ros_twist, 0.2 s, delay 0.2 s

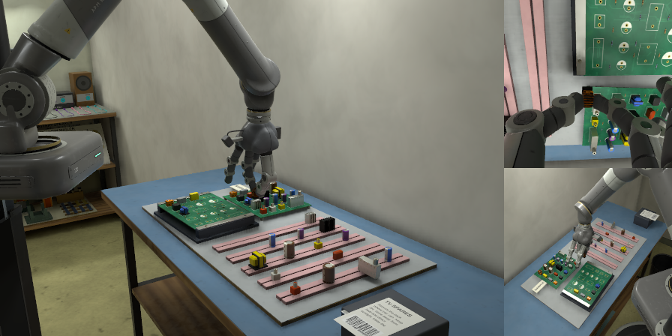R 514 249 911, -6 8 -100, -57 82 10, 7, tips 0 -16 175, 30 96 176, 0 15 178, -30 103 174. Base. Camera 580 -985 1301, -6 96 -27, 100 5 -3

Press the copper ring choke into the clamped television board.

twist: {linear: {x: -0.174, y: 0.150, z: -0.002}, angular: {x: 0.00, y: 0.02, z: 0.08}}
gripper: {position: 0.000}
thumb: {thumb_x: 0.000, thumb_y: 0.000, thumb_z: 0.000}
index: {index_x: 0.000, index_y: 0.000, index_z: 0.000}
middle: {middle_x: 0.000, middle_y: 0.000, middle_z: 0.000}
ring: {ring_x: 0.000, ring_y: 0.000, ring_z: 0.000}
cmd_vel: {linear: {x: 0.000, y: 0.000}, angular: {z: 0.00}}
